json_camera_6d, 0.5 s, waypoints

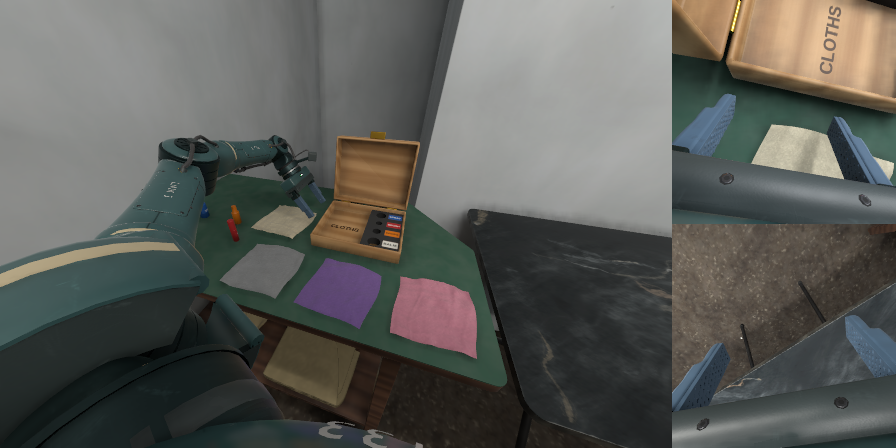R 532 240 60, 0 81 58, -75 -38 54, 110. L -65 -57 721, 55 77 32, -31 54 -78, 88. Base. Head 41 35. Camera 411, 0 -81 -58
{"right": {"position": [0.532, 0.240, 0.060], "rotation": [-0.659, 0.436, -0.612, -0.752, -0.383, 0.537], "gripper": 0.110}, "left": {"position": [-0.065, -0.057, 0.721], "rotation": [0.777, -0.330, -0.537, -0.309, 0.543, -0.781], "gripper": 0.088}, "base": [0.000, 0.000, 0.000], "head": [0.720, 0.619]}

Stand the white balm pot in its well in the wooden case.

{"right": {"position": [0.532, 0.240, 0.060], "rotation": [-0.659, 0.436, -0.612, -0.752, -0.383, 0.537], "gripper": 0.110}, "left": {"position": [-0.057, -0.044, 0.725], "rotation": [0.779, -0.312, -0.544, -0.322, 0.545, -0.774], "gripper": 0.088}, "base": [0.000, 0.000, 0.000], "head": [0.720, 0.620]}
